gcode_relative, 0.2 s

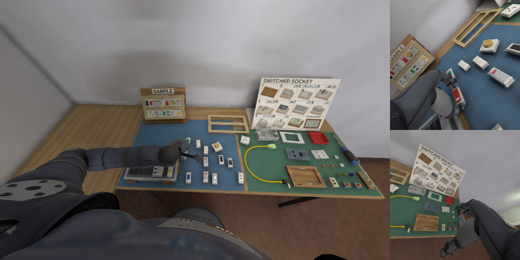R 360 -470 351, 0 0 -100, 97 -25 0, 96, tips 15 -12 123, 21 106 124, 4 106 125, -13 107 122, -28 104 102. L 410 141 39, 0 0 -100, -100 -2 0, 41, tips 15 -18 125, 24 -75 125, 6 -74 125, -10 -40 59, -21 -39 54. Base. Camera 122 17 657, 59 14 -80, 23 -97 0

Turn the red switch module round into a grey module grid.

T2 G91 G1 X-0.9 Y5.1 Z32.9 A0.1 B0.1 C-5.3 S26.0
T2 M100 (thumb) 0.7 -2.0 -0.6
T2 M100 (index) -0.8 2.0 -0.7
T2 M100 (middle) 0.1 1.4 -0.6
T2 M100 (little) -1.1 -1.4 -0.9
